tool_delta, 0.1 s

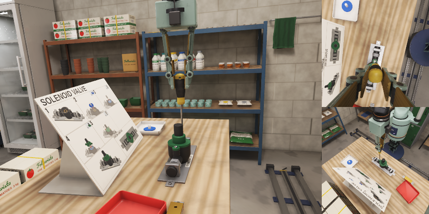R 56 98 761, 0 100 0, 98 0 -20, 31. Camera 362, -1 23 97, 100 6 0

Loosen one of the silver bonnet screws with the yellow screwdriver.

R500500500500500538491
